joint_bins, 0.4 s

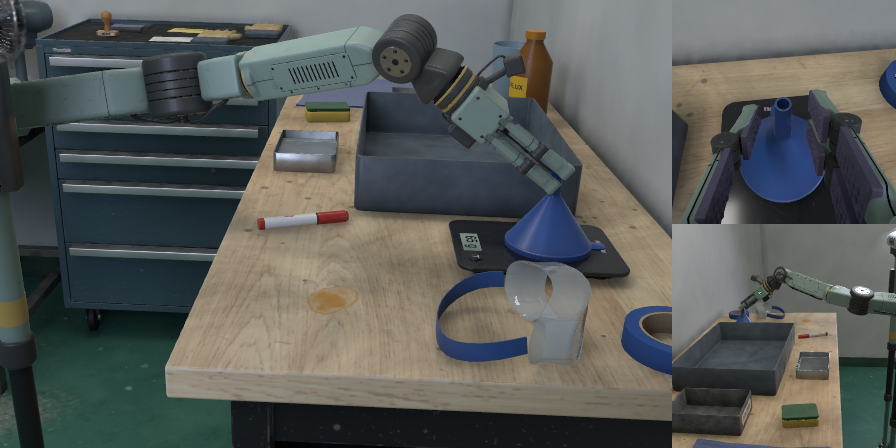R joints 77 96 75 41 118 54 -25, 120 -879 128, -10 -81 -58, -99 12 0, 40. Torso joints 618. Camera -896 -634 439, 93 3 -37, 4 -100 3

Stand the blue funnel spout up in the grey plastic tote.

140 128 126 105 123 123 141 84 128
